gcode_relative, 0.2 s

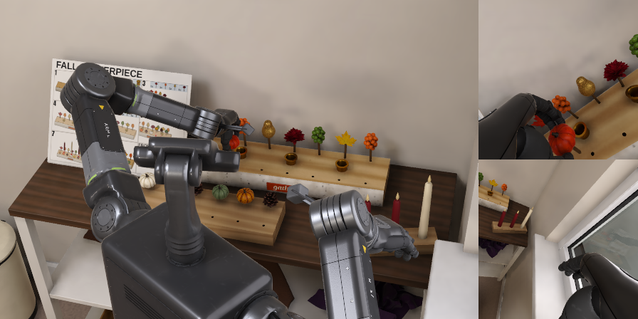R 188 -262 459, 0 0 -100, 100 0 0, 96, tips 15 -12 123, 21 106 124, 4 106 125, -13 107 122, -28 104 102. L 524 460 148, 20 13 -97, -83 -50 -24, 38, tips 15 -20 124, 24 -72 125, 6 -73 125, -10 -43 56, -22 -42 51. Base. Camera -560 -802 1446, 51 58 -63, 72 -69 -6

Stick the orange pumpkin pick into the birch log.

T1 G91 G1 X0.5 Y-0.1 Z-0.1
T2 G91 G1 X4.8 Y-4.4 Z-11.1 A0.0 B0.0 C0.0 S22.5
